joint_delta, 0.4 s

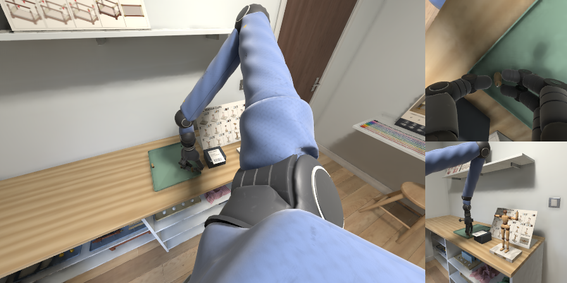R joints -46 127 7 128 -41 -4 133, 516 -474 29, 0 0 -100, 98 18 0, 15, tips 0 -19 158, 15 18 160, -15 19 160. Torso joints 720. Base. Head -56 40. Camera 103 -79 725, 43 -63 -65, -83 -56 0

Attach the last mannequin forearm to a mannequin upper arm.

R486498503497507490498499i500500500m500500500 E501500
